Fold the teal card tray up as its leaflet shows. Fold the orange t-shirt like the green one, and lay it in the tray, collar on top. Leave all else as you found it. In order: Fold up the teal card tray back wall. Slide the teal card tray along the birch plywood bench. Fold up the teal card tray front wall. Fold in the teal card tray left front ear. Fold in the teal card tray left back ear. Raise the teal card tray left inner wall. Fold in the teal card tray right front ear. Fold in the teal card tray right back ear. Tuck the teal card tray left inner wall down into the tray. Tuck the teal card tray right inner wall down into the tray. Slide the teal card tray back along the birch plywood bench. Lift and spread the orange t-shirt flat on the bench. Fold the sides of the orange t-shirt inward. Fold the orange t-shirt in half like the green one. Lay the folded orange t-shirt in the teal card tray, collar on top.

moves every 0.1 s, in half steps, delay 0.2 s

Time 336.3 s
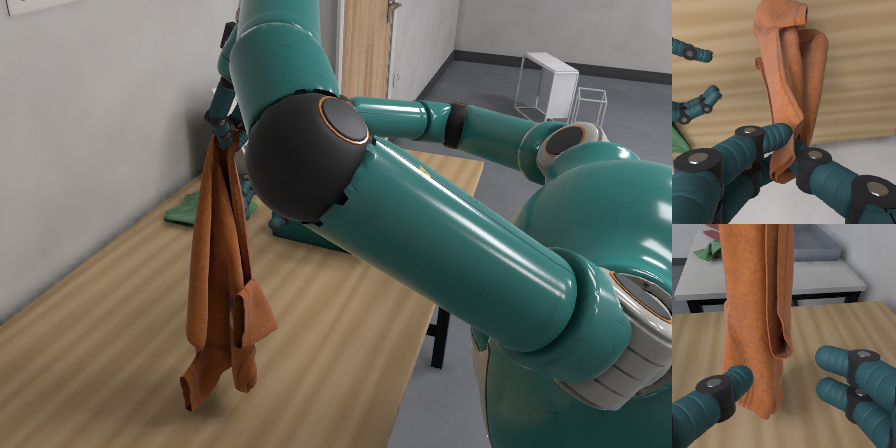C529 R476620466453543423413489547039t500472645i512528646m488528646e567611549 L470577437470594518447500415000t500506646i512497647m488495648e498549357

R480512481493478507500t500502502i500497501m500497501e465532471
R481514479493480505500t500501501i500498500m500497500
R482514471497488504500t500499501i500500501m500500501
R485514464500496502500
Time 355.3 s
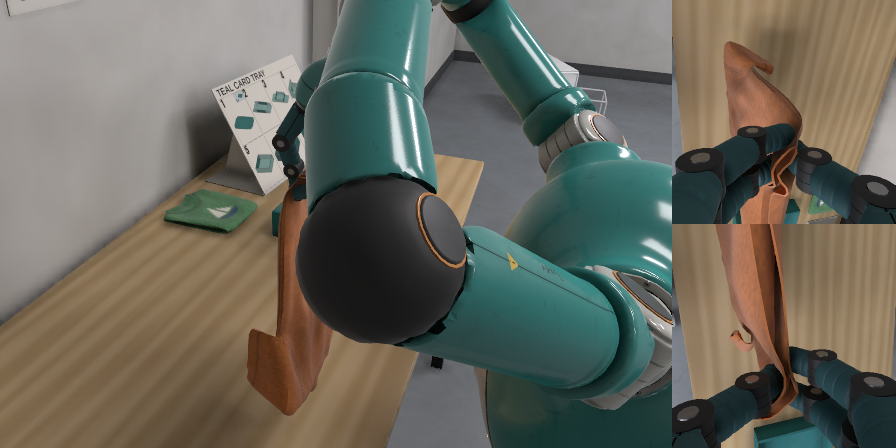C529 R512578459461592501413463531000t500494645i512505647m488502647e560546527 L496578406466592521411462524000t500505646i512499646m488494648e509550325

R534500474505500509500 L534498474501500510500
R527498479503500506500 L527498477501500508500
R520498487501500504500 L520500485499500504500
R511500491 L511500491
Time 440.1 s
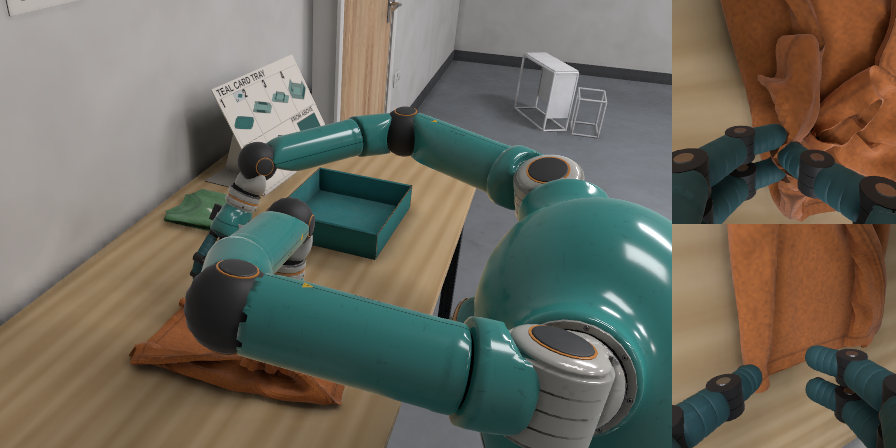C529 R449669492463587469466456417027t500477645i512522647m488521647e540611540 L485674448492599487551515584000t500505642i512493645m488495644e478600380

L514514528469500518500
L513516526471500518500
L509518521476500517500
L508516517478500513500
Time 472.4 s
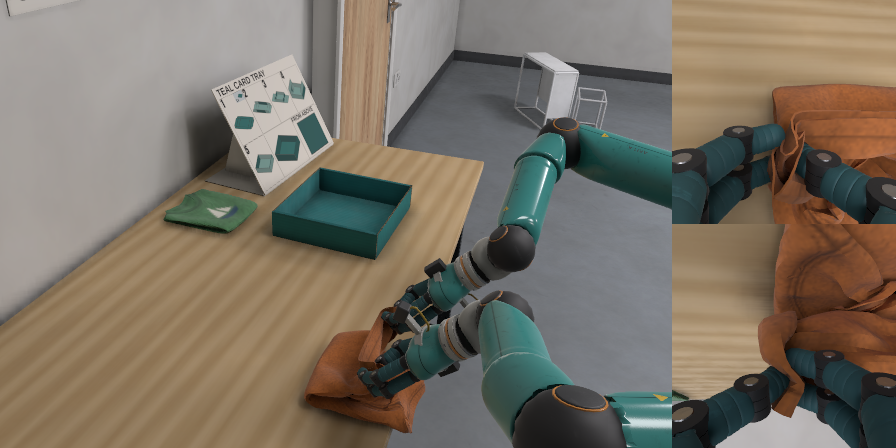C529 R532668464428568514481500402000t500496642i512507645m488508644e610608520 L521668429432568529539500592000t500509643i512492645m488492645e553605342

R523522493503500510500 L523522493503500508500
R515512496 L515512496503500506500
R506504499
hold
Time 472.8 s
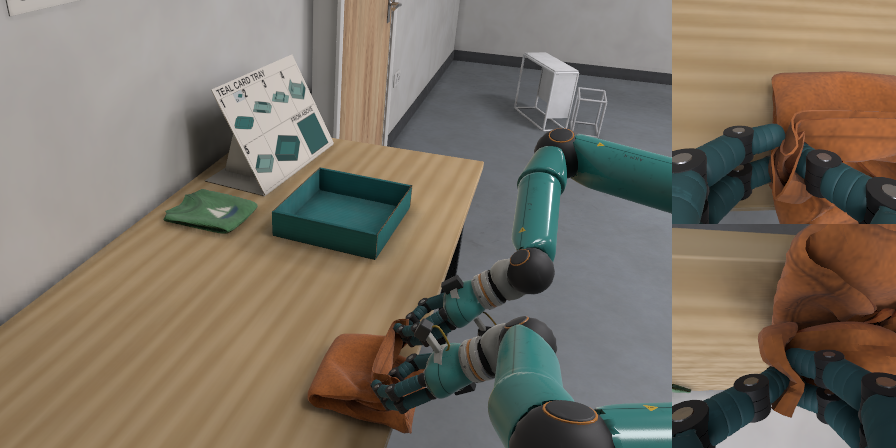C529 R537673462423562515481500402000t500496642i512507645m488508644e610613520 L526673427428562531539500592000t500509643i512492645m488492645e553609341

hold
hold
R502502500504500515500 L500498498500500502500
R504504501506500527500 L502498498501498504500
R506506499506500529500 L504498499501498504500
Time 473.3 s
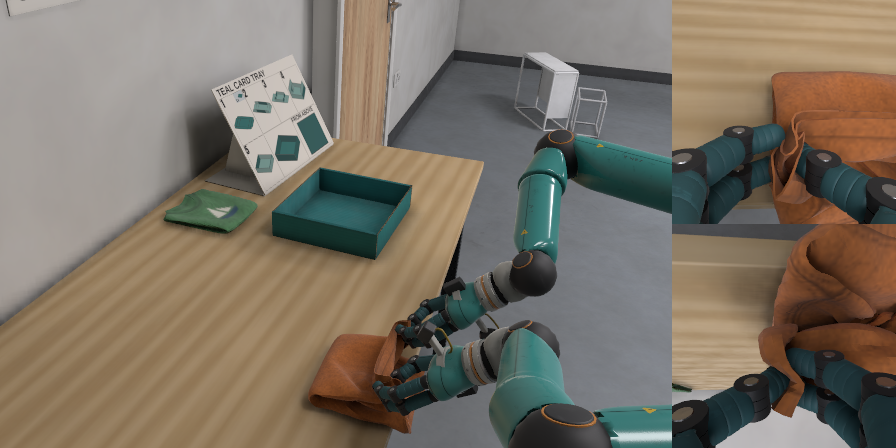C529 R537672462422561515481500402000t500496642i512507645m488508644e610613520 L527673427427561531539500592000t500509643i512492645m488492645e553610341

R504502497506500531500e499530496 L504496499501500504500
R504504499506500531500 L504496499501500504500
R504504499506500531500 L504496499503498506500
R504506499506500531500 L504498499
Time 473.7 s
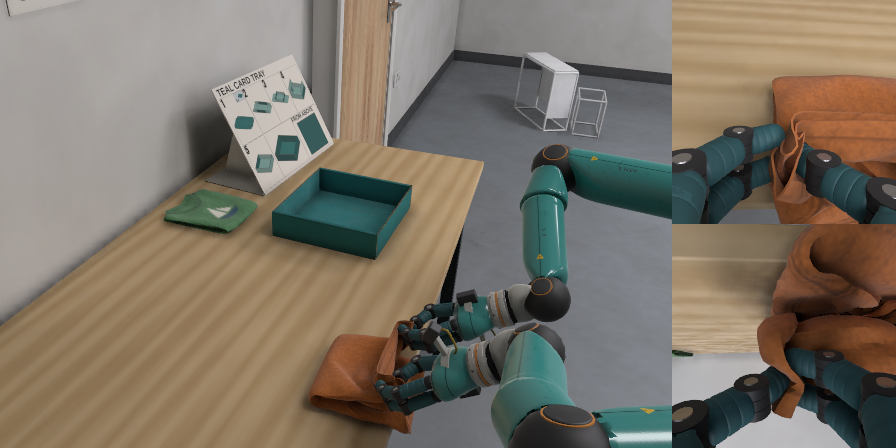C529 R538673462410541518481500402000t500496642i512507645m488508644e610620520 L527672427425558531539500592000t500509643i512492645m488492645e553610341

R504504499506500531500 L504496499501500504500
R504504499506500531500 L504494499501500506500
R504504499506500531500 L504496499503500506500
R504504499506500531500e496532485 L504498499
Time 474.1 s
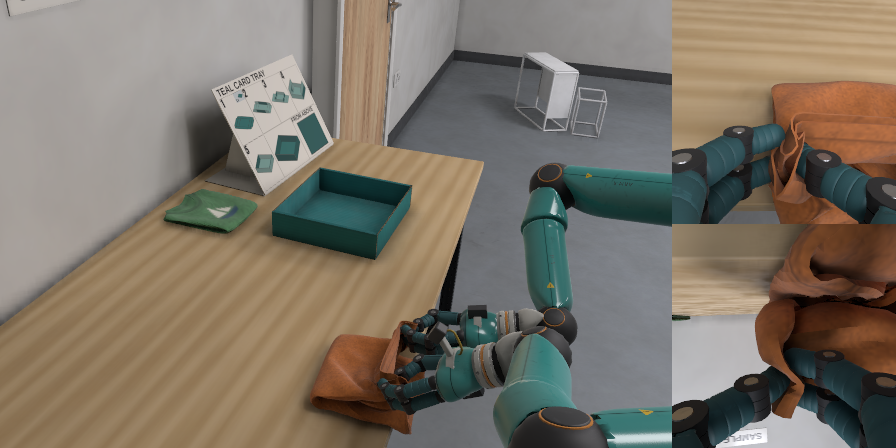C529 R539673462404519519481500402000t500496642i512507645m488508644e610629518 L528671426423555532538500593000t500509643i512492645m488492645e553611342

R504504499506500529500 L504498499501498504500
R502502498504498517500
hold
R500498500500500502500
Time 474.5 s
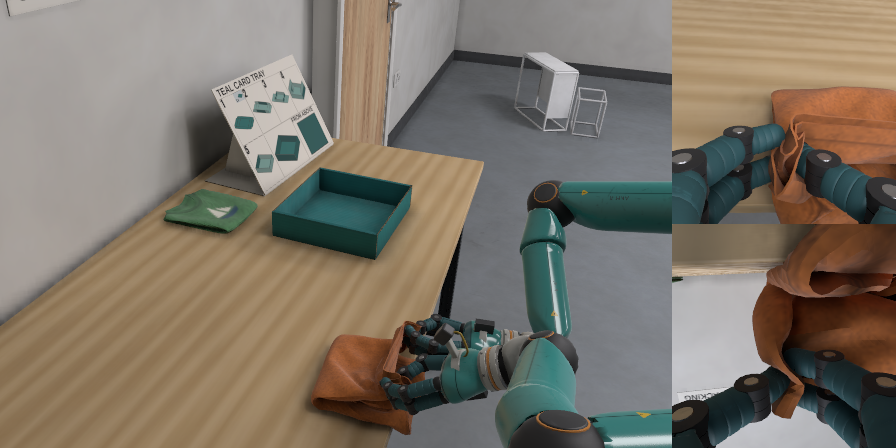C529 R540674461402497519481500402000t500496642i512507645m488508644e609636515 L529670426421552532537500593000t500509643i512492645m488492645e553612342

R500500500
hold
Lt500491496i500507497
L502500500t500492497i500506498m500506498
L504500499t500493497i500505498m500505498
Lt500496499i500503499m500503499
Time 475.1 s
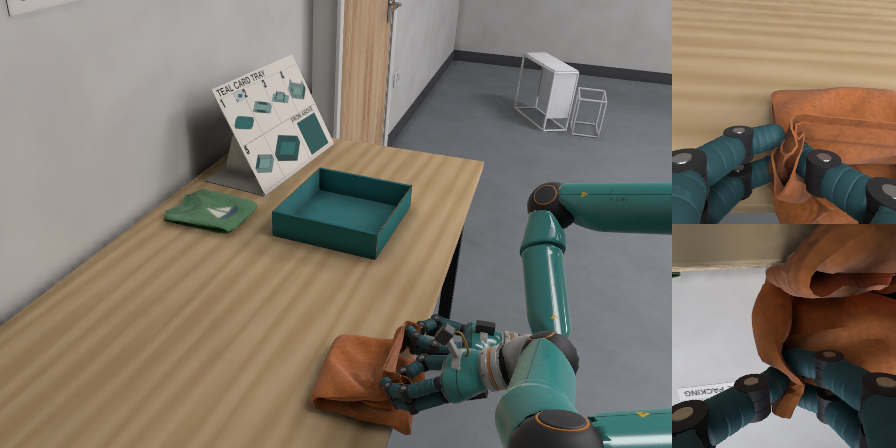C529 R540673461402496519481500402000t500496642i512507645m488508644e610637515 L529670426420552532537500593000t500509643i512492645m488492645e553612342

L502500498t500503501i500497501m500497501
L506500497t500507502i500493502m500493502
L509502495t500508502i500492502m500492502
L509502495t500510501i500491501m500491501
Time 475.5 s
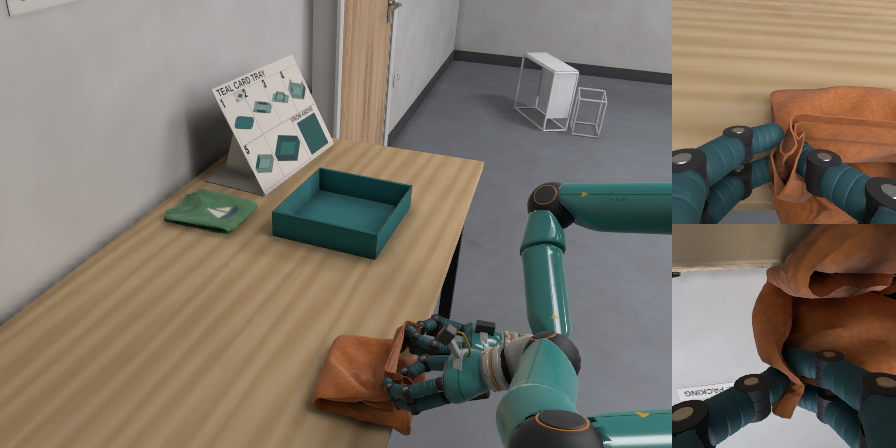C529 R540673461402496519481500402000t500496642i512507645m488508644e610637515 L530670426420552532537500593001t500510644i512491645m488491645e553612342

L511502495t500505500i500495500m500496500
L515502492498500498500t500505500i500495500m500495500
L520502488497500494500t500503500i500496500
L524500487497500494500t500504500i500495500m500495500
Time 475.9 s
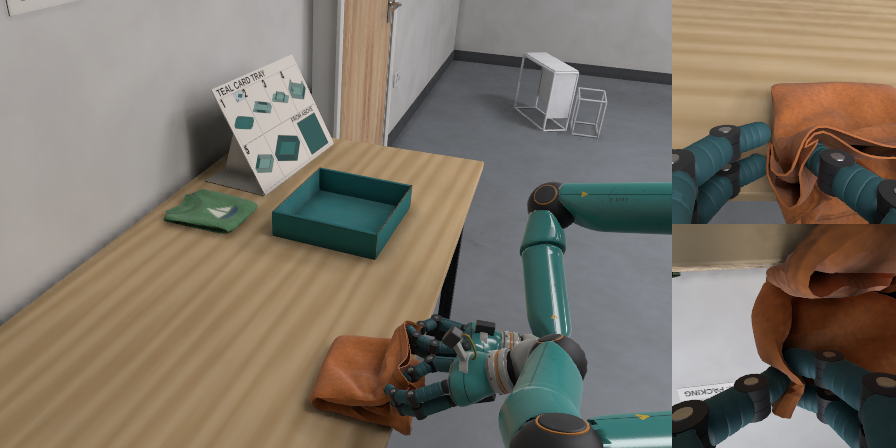C529 R540673461402496519481500402000t500496642i512507645m488508644e610637515 L532670425420552532537500593020t500519645i512483647m488482647e553613342

L524500485497500494500t500503500
L524500485497500492500t500504500i500496500m500496500e501490492
L522500487e501488496
L515502494499500496500e500494498
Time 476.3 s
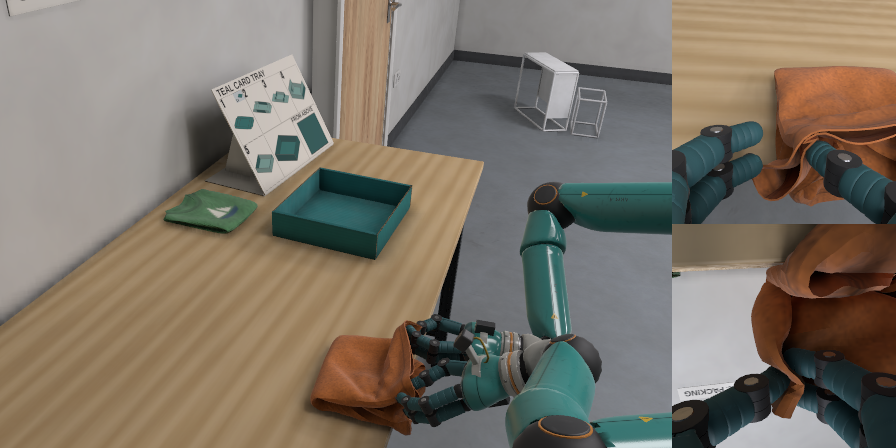C529 R540673461402496519481500402000t500496642i512507645m488508644e610637515 L537671422423556531537500593028t500523645i512478647m488478647e553612340

L504502499
hold
hold
hold
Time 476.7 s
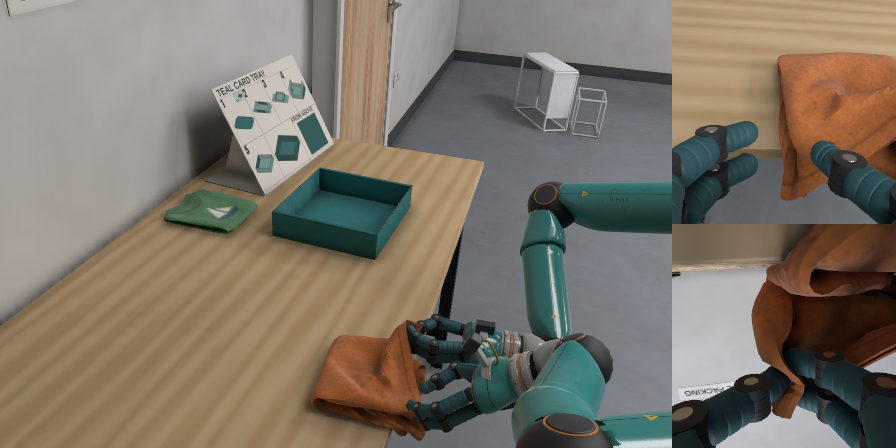C529 R540673461402496519481500402000t500496642i512507645m488508644e610637514 L540671420425559530537500593033t500526645i512475647m488476647e553611339

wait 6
R502502500
R502502498t500520488i500483492m500482492
R504502499t500514492i500488494m500487494
R504502499t500499500i500499500m500498500
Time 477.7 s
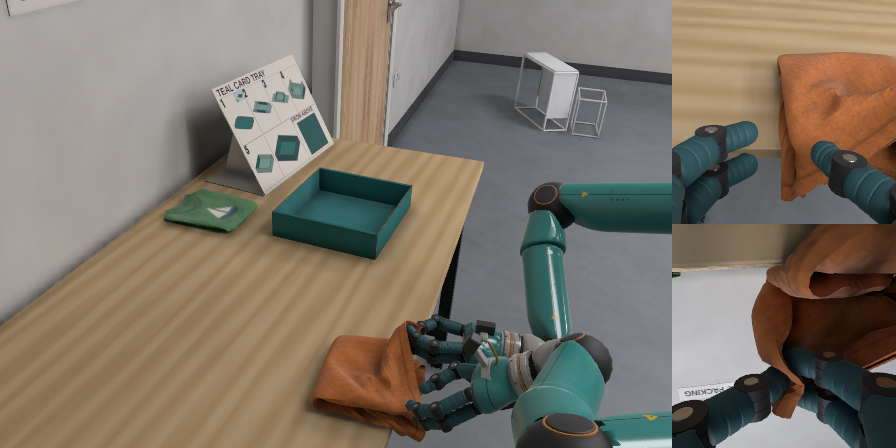C529 R540674461402496519481500402000t500496642i512507645m488508644e610637514 L540671420425559530537500593033t500526645i512475647m488475647e553611340

R506504499t500489503i500507502m500506502
R508504499t500487503i500508502m500508502
R510504499t500484503i500513501m500512502
R512504500502500498500t500493502i500506501m500506501
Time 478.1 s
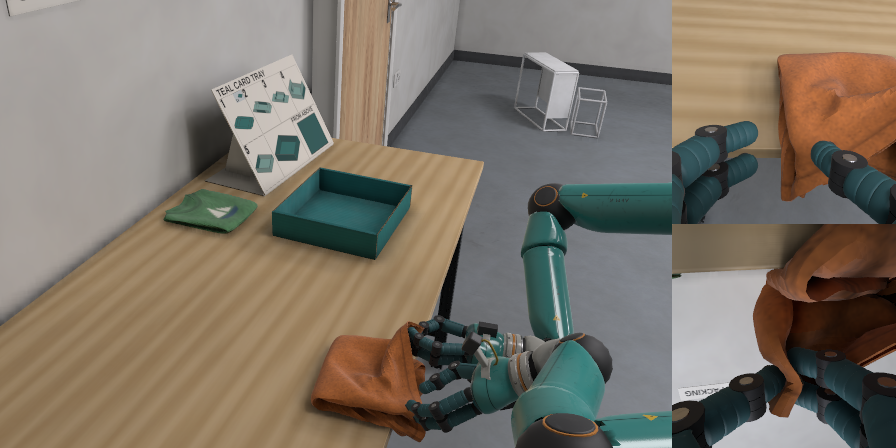C529 R541674461402496519481500402003t500490644i512510646m488510645e610638514 L540671420425559530537500593033t500526645i512475647m488475647e553611340

R522500499510498487500t500494500i500506500m500506500
R531496498517496478500t500497500i500504500m500504500
R533496498520494474500t500496500i500505500m500505500
R533496498520494472500t500497500e498462514
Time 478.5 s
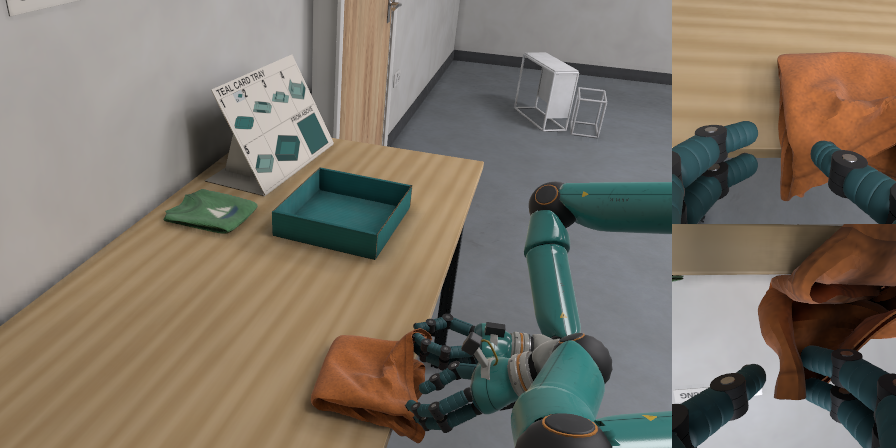C529 R545675461402502518482506402023t500479646i512519647m488519647e611637515 L540671420425559530537500593033t500526645i512475647m488475647e553611340

R533496498522494473500t500496500i500504500m500504500e495460509
R533496496522494473500i500503500m500503500e497464508
R533494498520496474500t500496500i500504500m500504500e497466506
R531494498519496476500t500497500
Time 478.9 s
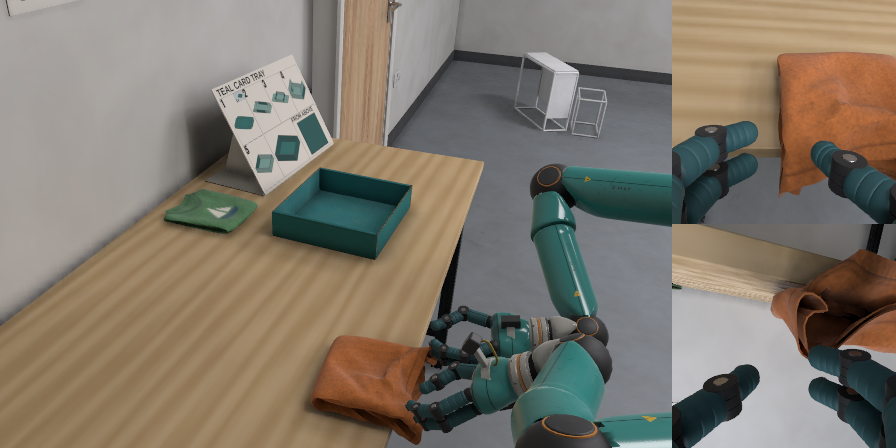C529 R553674460403519514490524403032t500475646i512524647m488524647e611630519 L540671420425559530537500593033t500526645i512475647m488475647e553611339

R518498498512496483500
R506500499
Rm500501500
hold
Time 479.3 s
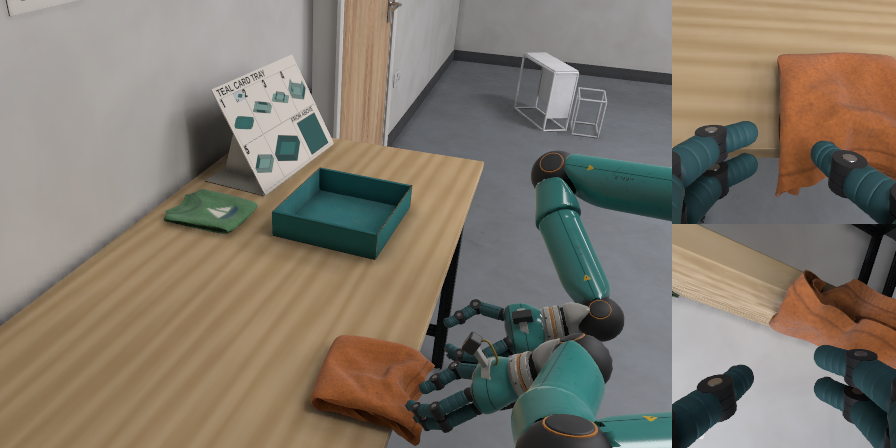C529 R558674460406531514498536407038t500472646i512527647m488527647e610623520 L540671420425559530537500593033t500526645i512475647m488475647e553611339

hold
hold
hold
R498498500
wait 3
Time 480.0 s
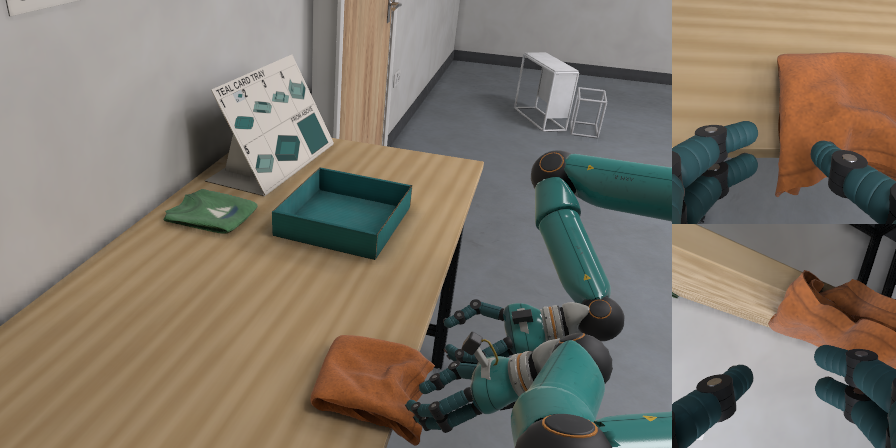C529 R558674460406531514498535406039t500471646i512527647m488528647e610623520 L540671420425559530537500593033t500526645i512475647m488475647e553611339

R502504498508498501500t500498500i500502500m500501500 L503504494507502495500t500502500i500498500m500498500
R504508497516496500500t500497500i500503500m500503500 L505506491514504488500t500503500i500497500m500497500
R505510495520494501500 L504506486516506486500m500497500
R507510495520494501500t500497500i500503500m500503500 L504508486516506486500t500503500i500497500m500496500
R506510497520494501500 L506510489514506486500
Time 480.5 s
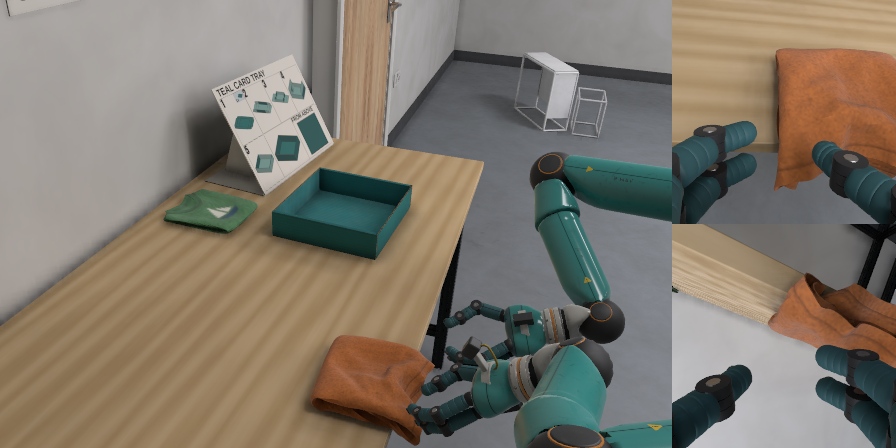C529 R558674459406530515499541409041t500470646i512529647m488529647e609624519 L541672419428561534538494592036t500527645i512474647m488474647e554611335

R504508497520494501500t500497500i500503500m500502500 L506508489514506486500t500503500i500496500m500497500
R504508497518494500500t500498500e488498484 L506506489516504486500
R506510497518494500500t500498500i500503500m500503500 L506508487516504486500t500503500i500496500m500497500
R506510497520494501500 L506508487514506486500
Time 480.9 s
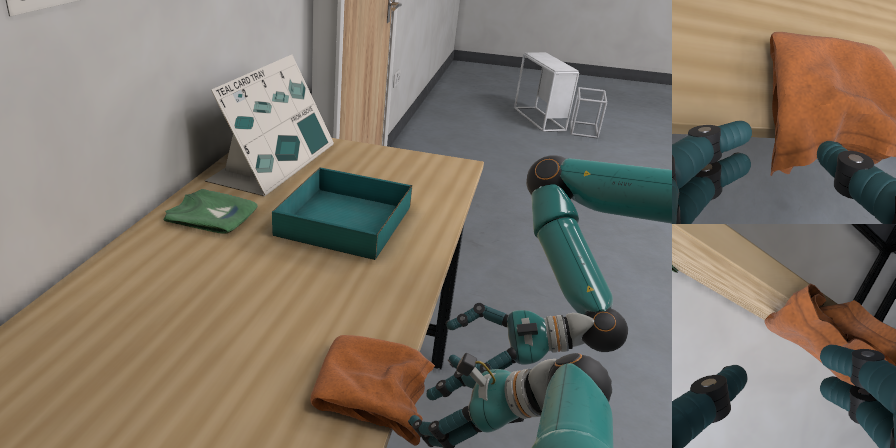C529 R559676458405527514503554416047t500467646i512531647m488531647e607625516 L542674417436564544541480589042t500530645i512471647m488470647e557611325

R507508495520494501500t500497500i500503500m500503500 L504508488514506486500t500504500i500497500m500496500
R505508495518494500500t500498500i500502500 L504508488516506486500t500503500
R504508497518494500500t500497500i500503500m500503500 L504508488516506486500t500504500i500497500m500496500e521494460
R506510497520494501500i500502500 L506508489516506486500
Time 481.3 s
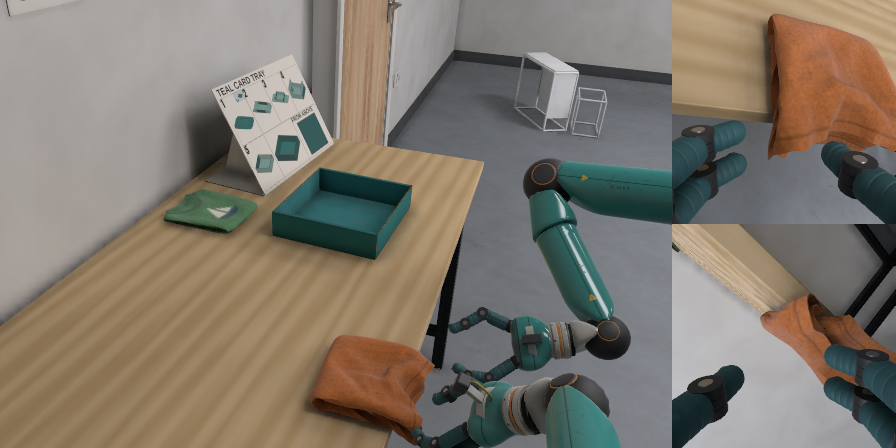C529 R561678457404525514506566425051t500465646i512534647m488534647e605625513 L543675414445565553541466585048t500533645i512467647m488468647e561612315

R506510497520494503500t500497500i500503500m500503500e497512492 L506508489516506486500t500503500i500496500m500497500
R504510497518494500500i500502500e506520501 L506510489514504486500e525516463
R505510495518494500500t500497500i500503500m500503500e509524505 L504510488514504488500t500503500i500497500m500497500e527526463
R503510496516494500500e509522507 L503512494517500490500e524540469
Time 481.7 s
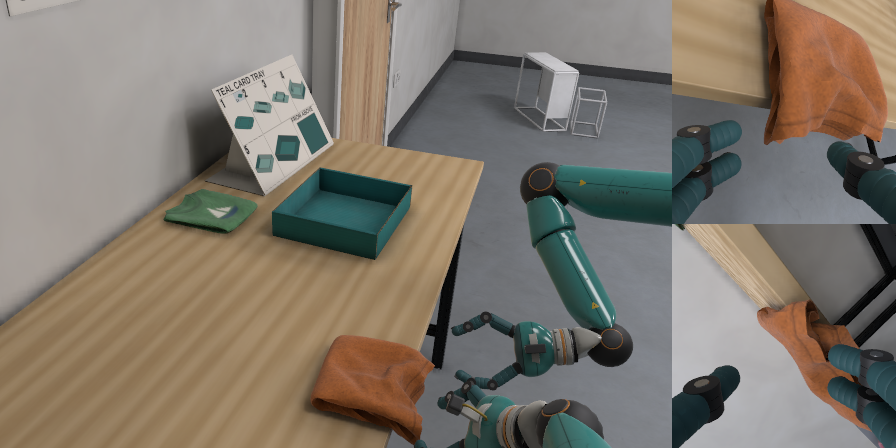C529 R562680456403522513509576436057t500462646i512537647m488536647e603626511 L545677412454563563540451578055t500537645i512465647m488464647e566611307

R500506498514496500500e509516507 L504508503521494493500e526562473
R498508500514496500500t500498500i500502500m500502500e509516507 L505512505521490493500t500502500i500498500m500498500e534590472
R496508499514496502500e511516508 L501510504521488495500e546610472
R496508499514494502500t500499500i500501500m500501500e511516508 L502512502523486495500t500501500m500499500e557620477
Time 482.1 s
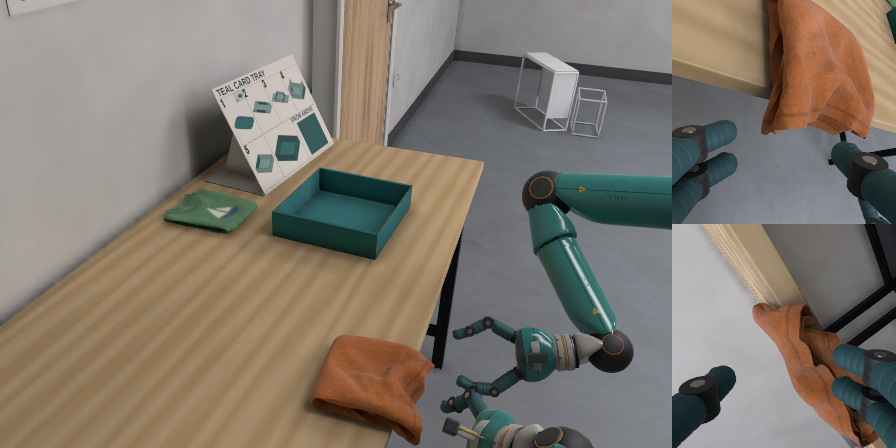C529 R563682456403520511511583446062t500460646i512539647m488539647e605631512 L546679411459558570535439571060t500539645i512462647m488462647e571620300

R496508497516494500500t500498500i500502500m500502500e506510503 L502514502527486494500t500502500i500497500m500498500e573628483
R496510497518494500500t500499500i500501500m500501500e504510501 L502516502529484492500t500501500i500499500m500499500e587636495
R496510497520494501500t500497500i500503500m500503500e502508500 L502514502529484492500t500503500i500497500m500497500e598634509
R496510499520494501500t500499500i500501500m500501500e504508501 L502516502529484494500t500501500i500499500m500499500e604624522
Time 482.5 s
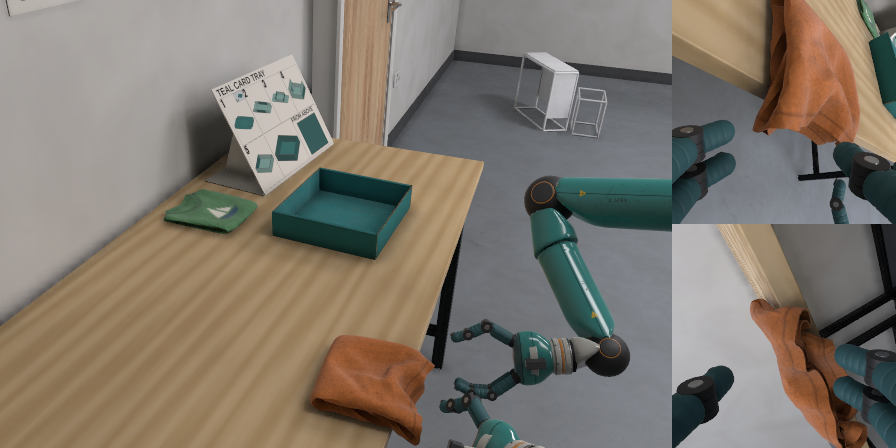C529 R562684455402519510512589456064t500459646i512540647m488540647e607634513 L546681412455548575525426562063t500541645i512460647m488461647e583645295

R496510499518494500500t500497500i500503500m500503500e502508500 L501516504529482494500t500503500i500497500m500496500e605610532
R496510497518494500500t500499500i500501500m500501500e504508501 L503516504531482492500t500501500i500499500m500499500e603596542
R496512497520494501500t500497500i500503500m500504500e502508500 L503516504531484492500t500504500i500496500m500496500e599582547
R496510497520494501500t500499500i500501500m500501500e504508501 L503514504529484492500t500501500i500499500m500499500e594568553
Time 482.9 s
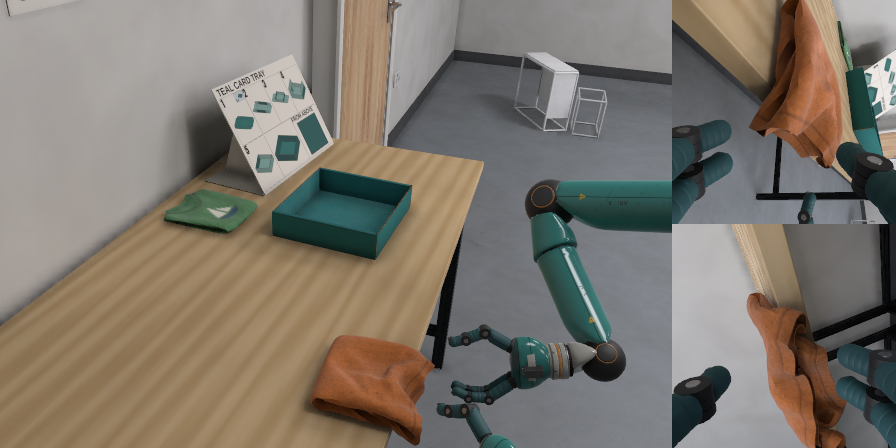C529 R561686455402517508514595471068t500457646i512542647m488542647e608635513 L546684413448534578513413547067t500543645i512458647m488459647e604671299

R496510497518494500500t500497500i500504500m500504500e504506503 L503514506529484492500t500504500i500496500m500496500e587556556
R494510499518494500500t500499500i500501500m500501500 L503514506529484492500t500501500i500499500m500499500e579546555
R496512499518492500500t500496500i500504500m500504500e500504498 L503516506529484492500t500504500i500496500m500496500e577538557
R496510497518492500500t500497500e507510505 L503516506529484492500e575532560
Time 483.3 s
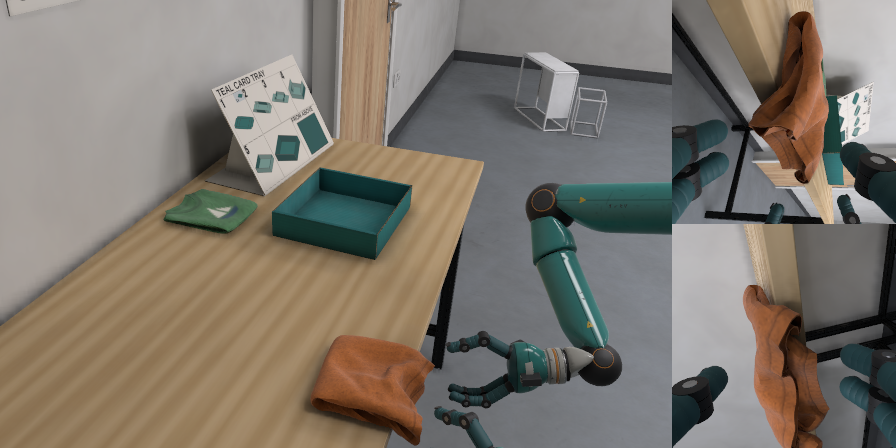C529 R560688454401515506514598485072t500455646i512544647m488544647e609637513 L547687414440520577502404527072t500545645i512456647m488456647e624686309

R498506498514496500500e509512505 L501510504521488495500
R498504500 L502504502510494497500
hold
R500500500
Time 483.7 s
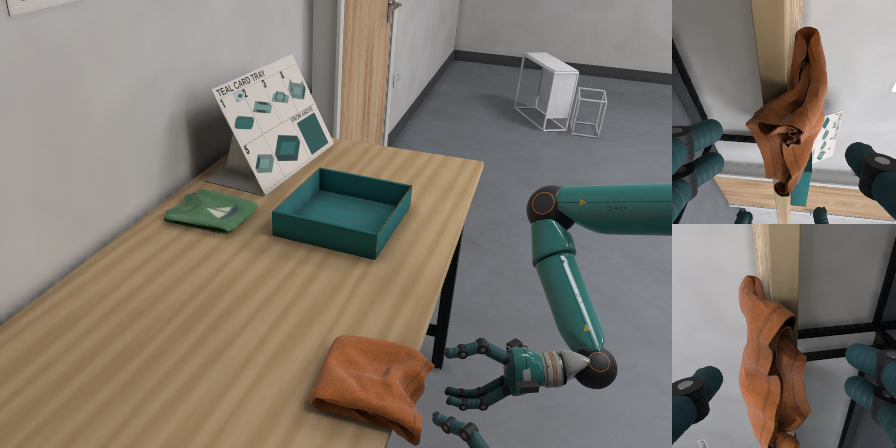C529 R559690454401514503514599499079t500451646i512547647m488548647e609639514 L547690415433509573494400508079t500549645i512453647m488453647e638693320

hold
R490498503 L493502507t500501500i500499500m500499500
R473494506 L480506517502504502500e476504513
R460494509 L470506528e469506524
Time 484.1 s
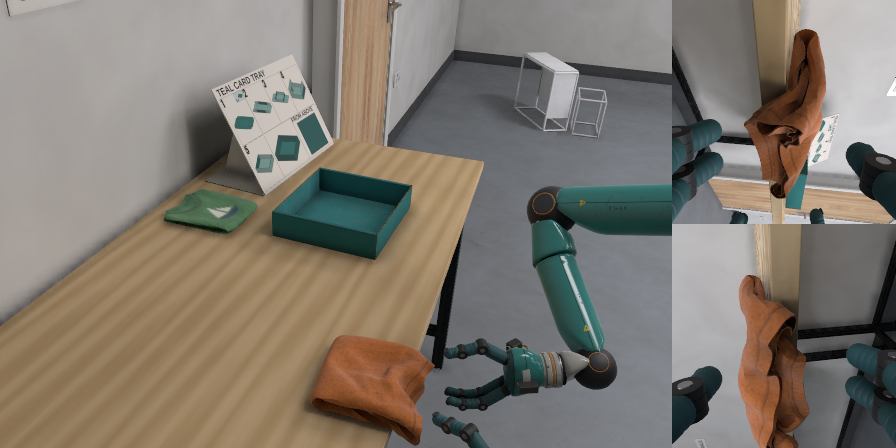C529 R559690454401514504514599499080t500451646i512548647m488548647e610639514 L547690415432508573494400506079t500549645i512452647m488452647e639693321

R456496510 L463506533e469510536
R454498510 L463504533e470510542
R456500512 L462502529e472510543
R460498511 L462500525e475506539
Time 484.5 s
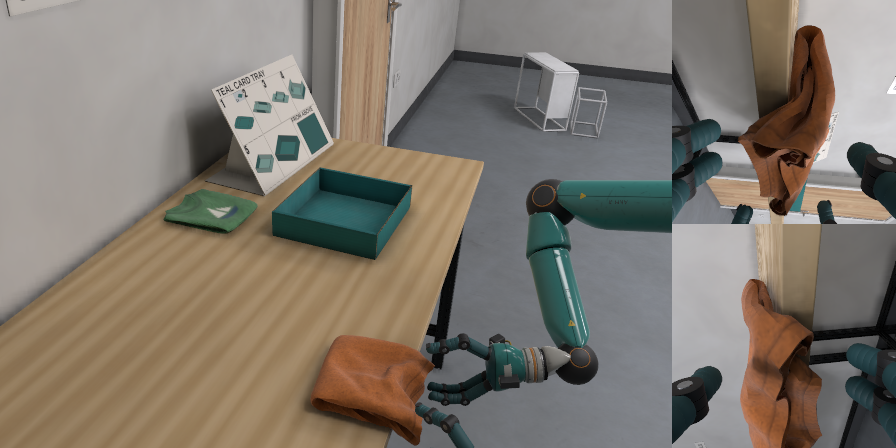C529 R550689456401514504514599499080t500451646i512548647m488548647e609636514 L540691421433507574495400505081t500550645i512452647m488452647e633694326

R465500507t500501500 L465500520t500499500e475504533
R473498505i500499500m500499500 L474496513t500497500i500501500m500501500e482502526
R486498502t500502500 L485496506500500500500t500491500i500505500m500506500e493504519
L496492501t500496500i500504500m500504500e503502510
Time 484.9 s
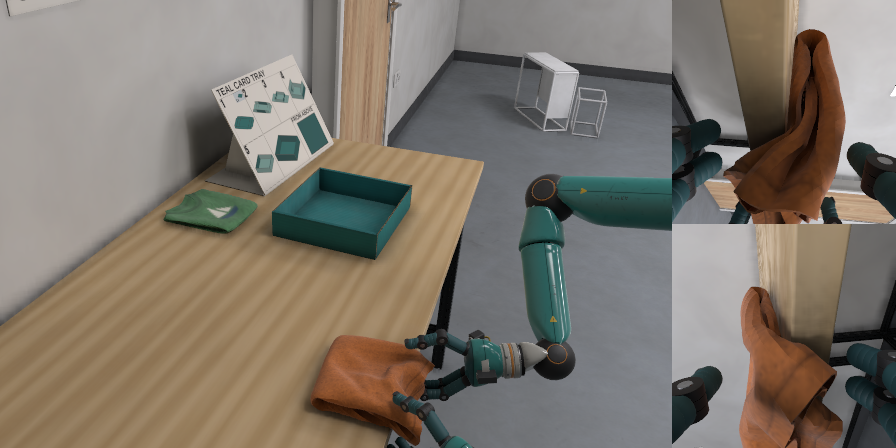C529 R542689458401514504514599499079t500451646i512548647m488548647e608633514 L533691426433507574495400505080t500549645i512452647m488452647e628696334

R504496501t500510500i500493500m500493500 L504490497t500497500e508502503
R510494497t500503500i500496500m500496500 L511488493t500487499i500511499m500511499
R517496496t500502500i500495500m500495500 L517494492t500497500i500502500m500502500
R517494496t500503500i500495500m500495500 L517492494t500488499i500510499m500510499
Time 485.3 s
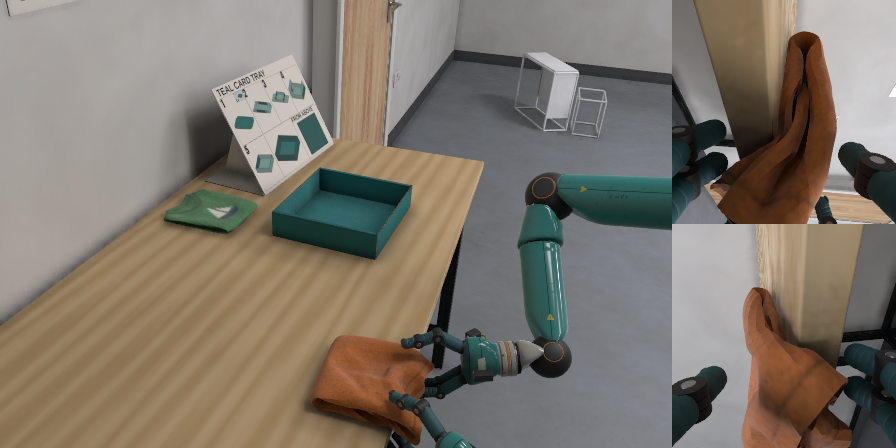C529 R541688458401514503514599499071t500456646i512545647m488545647e608632514 L532689426433507574495400505071t500544645i512456647m488456647e627696337

R513492496t500504500 L511488495t500500501i500501500m500501500
R506490497i500495500m500495500 L506488497t500499500i500505500m500504500
R502488500t500505500i500495500m500495500 L504490499t500498500i500503500m500502500
R502488500t500505500i500495500m500495500 L502490500t500493499i500506499m500505500
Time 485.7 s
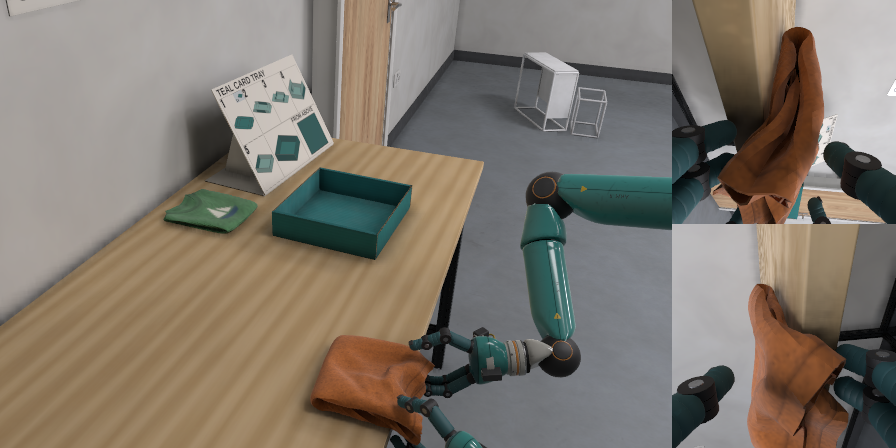C529 R544687457401514503514599499063t500460646i512540647m488540647e608632515 L535687425433507574495400505055t500535645i512461647m488463646e631697336

R502488500t500505500i500500499m500495500 L500490500t500492499i500505500m500505500
R500488500t500505500i500500499m500495500 L500492500t500497500
R502490500t500505500i500500499m500495500 Li500505500m500504500
Rt500504499i500496499m500497499 L500498500t500494499i500505499m500505499
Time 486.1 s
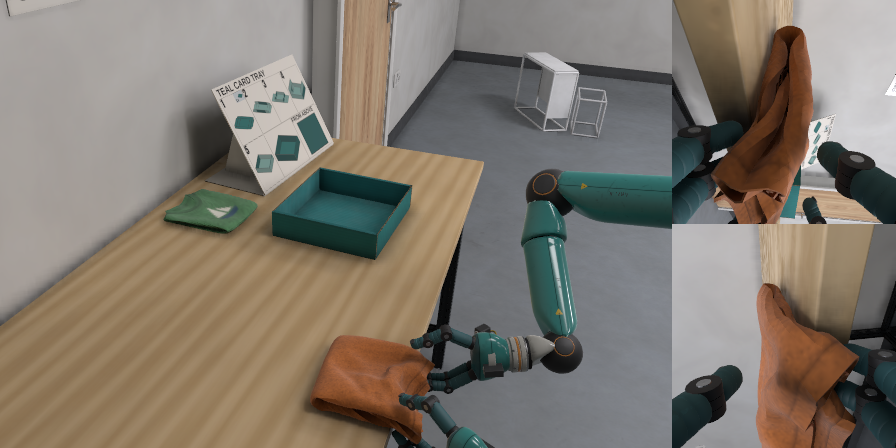C529 R545685457401514503514599499057t500465646i512544647m488534647e608631515 L535685425433507574495400505045t500529645i512467646m488467646e631697337

Rt500512497i500487499m500490498 L500498500t500484496i500512498m500512498
Rt500513497i500488499m500490498 Lt500497500i500503500m500503500
Rt500512497i500489499m500490498 Lt500506502i500499501m500498501
Rt500494502i500497501m500503501
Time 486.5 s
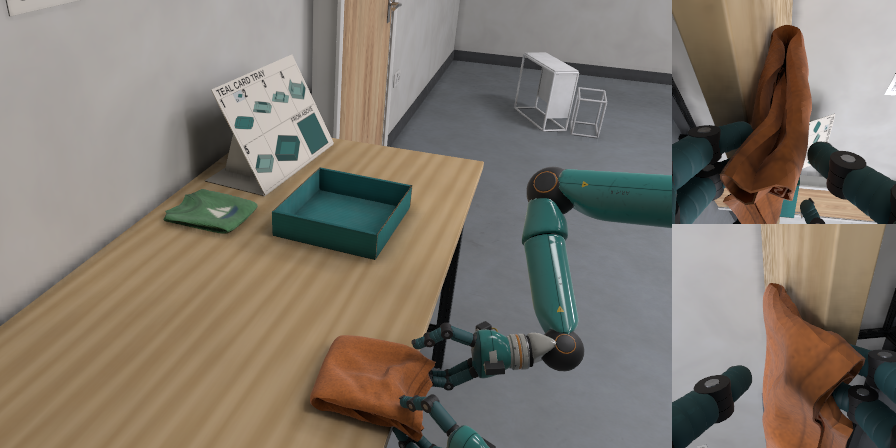C529 R545684457401514504514599499042t500474644i512539646m488527646e608630516 L535685425433507574495400505028t500520643i512475645m488475645e631697337

Ri500493501
Lm500499500
R498500500i500493501 Lt500501500
hold
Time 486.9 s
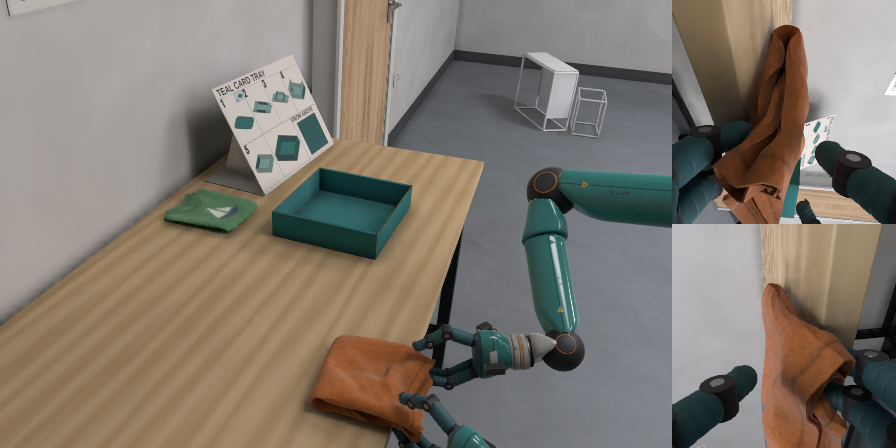C529 R545684457401515504515599499040t500472645i512532646m488527646e608630516 L535685425433507574495400505040t500529646i512472647m488471647e631697337

Ri500494500m500501500
Rt500501500i500496499m500499500 L500502500t500494500i500505500m500505500
R498498500t500506499i500495499m500496500 L500504500
R500500498t500512497i500490497m500491498 L500508498t500494500i500505500m500505500
R502500498t500521492i500483495m500484495 Lt500496500i500504500m500505500
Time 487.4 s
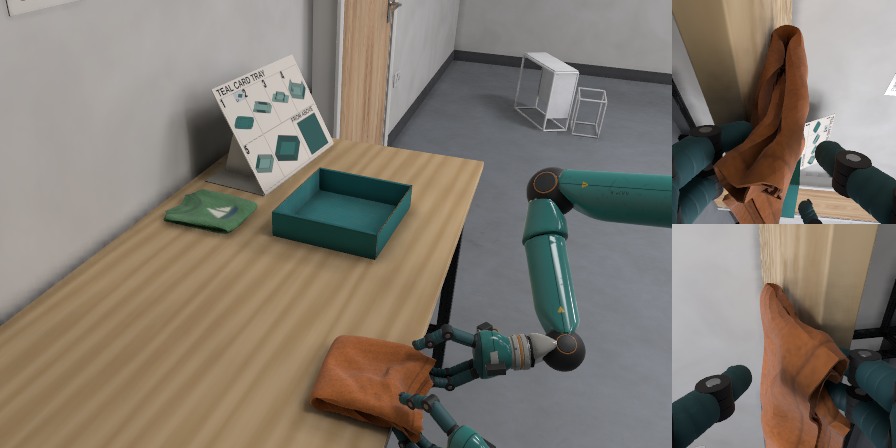C529 R545684457401515504515599499040t500471645i512529647m488528646e608630516 L535685425433507574495400505037t500527646i512474647m488473647e631697337

Rt500521492i500482495m500483495 L500500500t500495498i500504499m500503499
R502502500t500522490i500481494m500481494 Lt500487496i500509498m500509498
R502504500t500491506i500504504m500504504 Lt500495498i500504499m500503499
R500506500t500495505i500503503m500503503 L500502500t500487495i500510497m500510497
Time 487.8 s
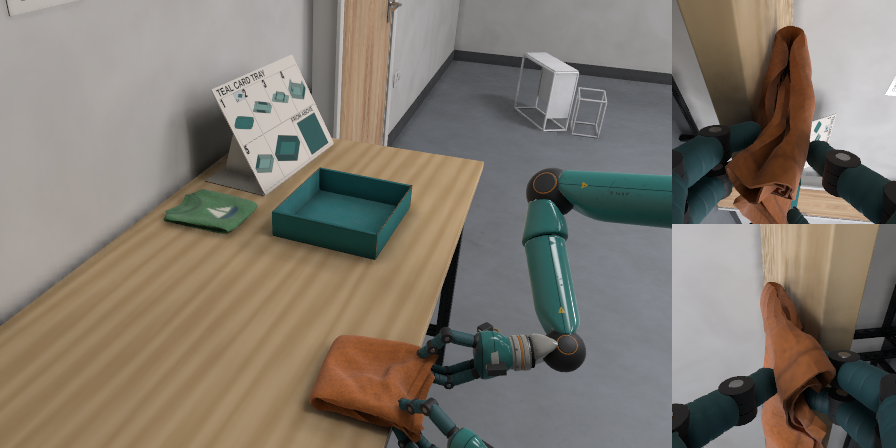C529 R546684457401514504514599499003t500492638i512512642m488512642e608631516 L535686425433507574495400505025t500521645i512479646m488478646e631697337

R500506500t500506499i500494499m500493499 L500504500t500480490i500517493m500518493
R500506500t500522488i500482492m500482492 L502506500t500475487i500521491m500521491
R500506500t500522488i500481492m500481492 L502506500t500479489i500518493m500518493
R500506500t500519489i500484493m500483492 L500506500m500517493
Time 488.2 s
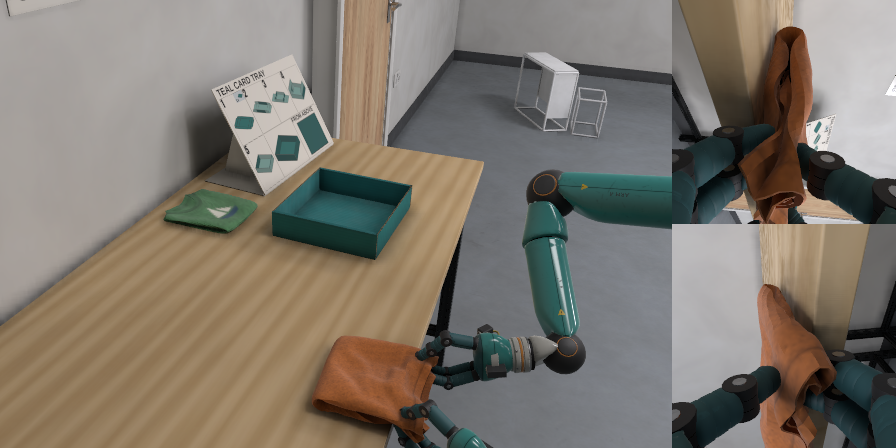C529 R546685457401514504514599499001t500492641i512510644m488511644e608631515 L535686425433507574495400505004t500509641i512488643m488488643e631697337

R502506500 L500506498t500479488i500518492
R502506500t500520489i500484493m500482492 L500504498i500519492m500518493
R500506500 L500504500
Rt500520488i500484492 Lm500518492
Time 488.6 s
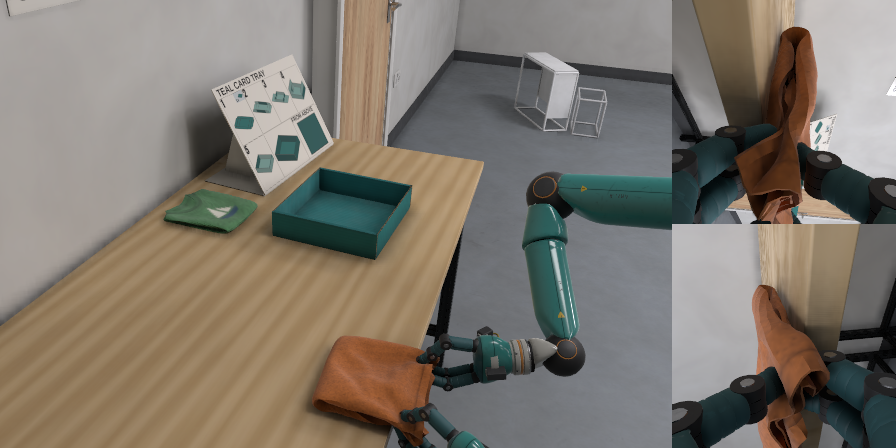C529 R546687457401514504514599499000t500494641i512507643m488509644e608632515 L536687425433507574495400505002t500508641i512488644m488488644e631697336

Rt500521487i500483491m500481491 L500502500t500478487i500519491m500519491
hold
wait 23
R502486500498500498500 L502486500499500496500
R504472499499500494500e497468508 L504470501497500492500
